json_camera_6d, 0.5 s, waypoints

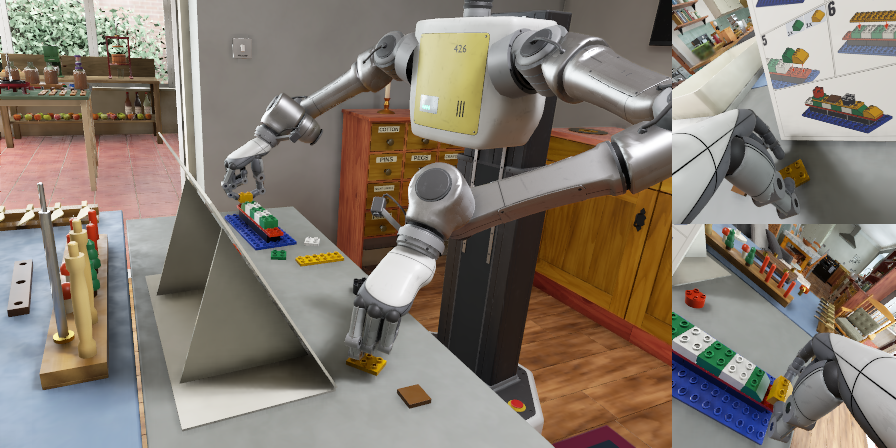R -227 -65 1235, -5 94 33, -89 11 -44, 14, tips 16 29 122, 18 71 123, 7 48 68, -11 47 60. L 42 170 687, -17 90 40, 50 -27 83, 16, tips 16 -28 123, 17 -74 124, 6 -47 80, -11 -43 71. Base. Camera 414, 5 -94 -33
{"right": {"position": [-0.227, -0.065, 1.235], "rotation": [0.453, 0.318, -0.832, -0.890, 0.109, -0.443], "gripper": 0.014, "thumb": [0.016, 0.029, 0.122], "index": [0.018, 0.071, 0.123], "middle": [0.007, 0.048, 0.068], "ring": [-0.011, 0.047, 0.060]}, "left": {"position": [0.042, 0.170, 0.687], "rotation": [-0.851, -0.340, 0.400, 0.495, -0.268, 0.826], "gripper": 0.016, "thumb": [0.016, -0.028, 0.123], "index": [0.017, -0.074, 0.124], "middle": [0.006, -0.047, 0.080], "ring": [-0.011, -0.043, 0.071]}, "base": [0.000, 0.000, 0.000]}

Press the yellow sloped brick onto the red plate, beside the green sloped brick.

{"right": {"position": [-0.227, -0.056, 1.237], "rotation": [0.447, 0.319, -0.836, -0.893, 0.106, -0.437], "gripper": 0.000, "thumb": [0.018, 0.048, 0.116], "index": [0.021, 0.053, 0.115], "middle": [0.007, 0.048, 0.068], "ring": [-0.011, 0.046, 0.060]}, "left": {"position": [0.042, 0.170, 0.687], "rotation": [-0.851, -0.340, 0.400, 0.495, -0.268, 0.826], "gripper": 0.016, "thumb": [0.016, -0.029, 0.123], "index": [0.017, -0.074, 0.124], "middle": [0.006, -0.047, 0.080], "ring": [-0.011, -0.043, 0.071]}, "base": [0.000, 0.000, 0.000]}
